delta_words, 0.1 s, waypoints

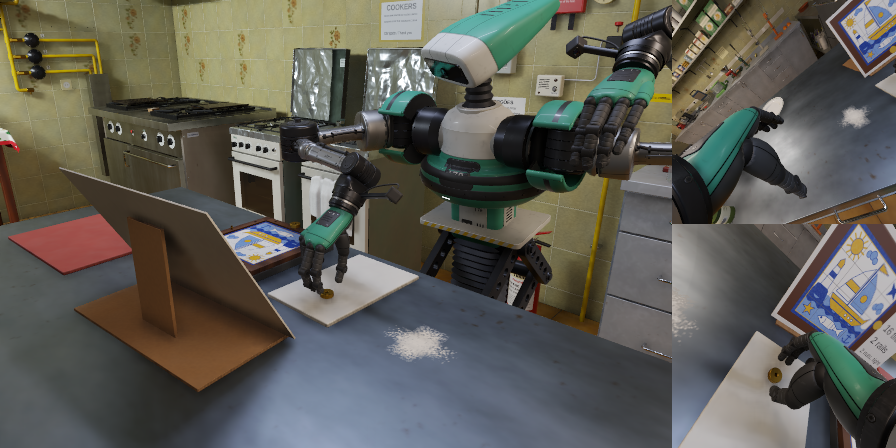R -19 424 867, -1 100 -2, -71 -2 -70, 42, tips 15 18 124, 23 75 126, 6 75 126, -10 40 66, -21 39 59. L 375 161 727, -11 99 -12, 68 16 72, 96, tips 15 12 123, 21 -106 124, 4 -106 125, -13 -107 122, -28 -104 102. Base. Camera 468, 0 34 94, 100 1 0

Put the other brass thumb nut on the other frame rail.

R right 1 down 14 tipaway 0 close 11t500505500i500493500m500493500r500500500l500499499 L up 1 near 1 tipaway 1 B500500500
